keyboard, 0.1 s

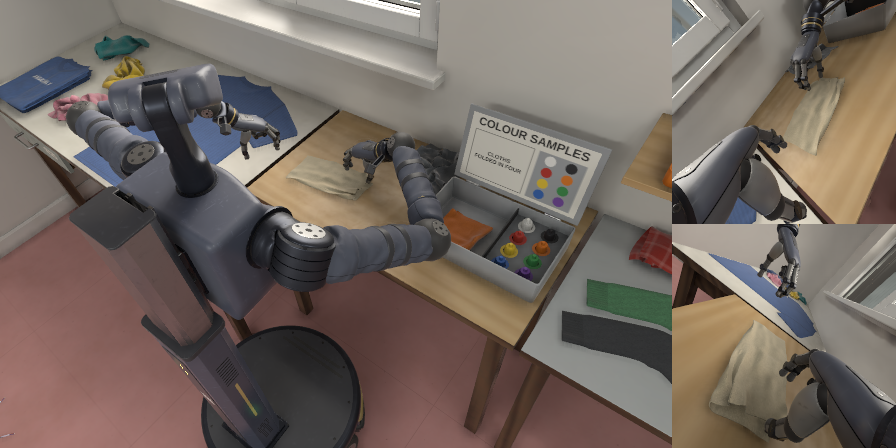R -40 969 1062, -19 97 17, -72 -25 65, 62, tips 14 8 125, 24 85 126, 7 85 125, -10 40 66, -21 39 60. L -328 893 1113, 0 100 0, -92 0 -40, 80, tips 15 1 124, 24 -94 126, 7 -94 126, -10 -40 66, -22 -39 60. Base. Camera 1006, -8 75 66, 99 11 0

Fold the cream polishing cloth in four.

R> a4 r2 w2 k1 l1 x11
